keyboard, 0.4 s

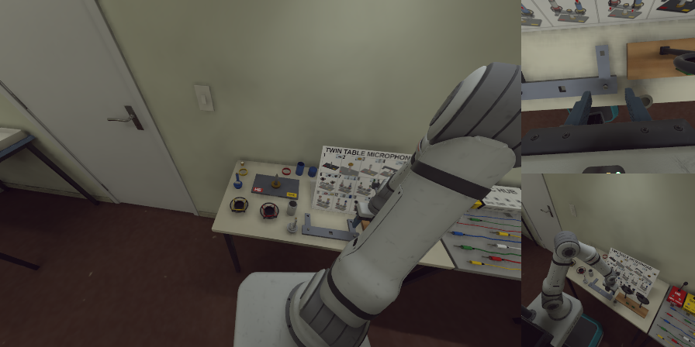R 401 645 335, 0 100 1, 99 0 -15, 50. Base. Camera 734, 0 72 69, 100 0 0

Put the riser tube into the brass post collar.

> d49 f3 s36
